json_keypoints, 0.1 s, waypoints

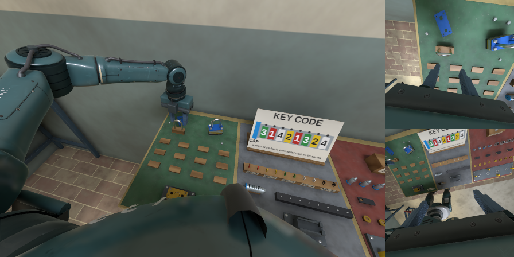R 336 -245 1371, 0 0 -100, 0 -100 0, 110. L 522 182 964, 0 0 -100, -14 -99 0, 46. Base. Head 14 48. Camera 106 19 1406, 65 16 -74, 24 -97 0
{"right": {"points": [336.0, -245.1, 1491.2, 336.3, -180.0, 1371.2, 336.1, -310.0, 1371.2]}, "left": {"points": [521.8, 182.2, 1083.6, 516.8, 148.9, 963.8, 526.3, 214.5, 963.5]}, "base": [0.0, 0.0, 0.000], "head": [0.246, 0.837]}

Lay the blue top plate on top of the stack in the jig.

{"right": {"points": [336.4, -245.3, 1490.4, 336.5, -180.2, 1370.4, 336.4, -310.2, 1370.4]}, "left": {"points": [569.0, 193.9, 1083.6, 574.4, 161.0, 963.7, 565.7, 226.8, 963.6]}, "base": [0.6, 0.2, -0.001], "head": [0.245, 0.836]}
